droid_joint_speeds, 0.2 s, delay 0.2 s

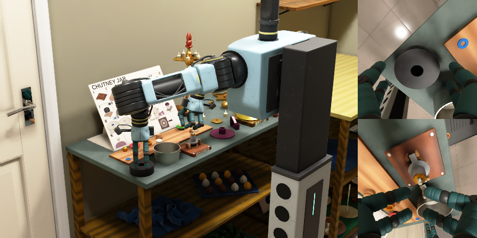R joints 53 27 -75 110 -124 80 100, 393 19 87, 9 28 -96, -92 39 3, 16, tips 19 -16 108, 19 16 109, -19 15 108, -19 -15 108. L joints 74 68 -100 117 -108 70 10, 391 270 53, 0 0 -100, 74 -68 0, 101, tips 18 59 131, 19 -59 131, -19 -59 131, -19 59 131. Torso joints 736. Base. Camera -919 1446 887, 64 -67 -36, -73 -69 -1

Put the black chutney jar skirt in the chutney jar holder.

[0.45, -0.01, 0.18, -0.66, 0.43, 0.45, -0.63, 0.86, 0.000, 0.000, 0.000, 0.000, 0.000, 0.000, 0.000, 0.000, 0.000, 0.000, 0.000, 0.000, 0.00, 0.00, 0.00, 0.00, 0.00, 0.00, 0.00, 0.09, 0.000, 0.000, 0.000, 0.000, 0.000, 0.000, 0.000, 0.000, 0.000, 0.000, 0.000, 0.000, 0.000, 0.000, 0.000, 0.00]
